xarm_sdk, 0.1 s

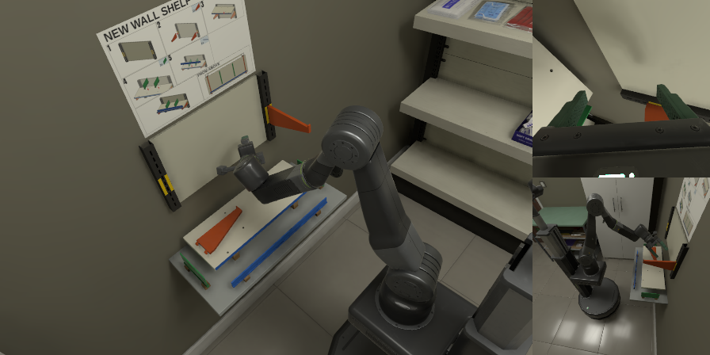R 667 18 1025, 71 -53 -48, 44 -21 88, 101. Base. Camera -109 535 1858, 56 -41 -72, -68 -72 -13
arm.set_servo_cartesian([667.1, 18.2, 1025.3, 118.6, 4.9, 56.0])
arm.set_gripper_position(777)
base.move(0.0, 0.0, 0.0)

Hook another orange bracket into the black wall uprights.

arm.set_servo_cartesian([661.5, 48.8, 1013.1, 127.2, 4.6, 61.2])
base.move(0.1, 0.0, 0.0)
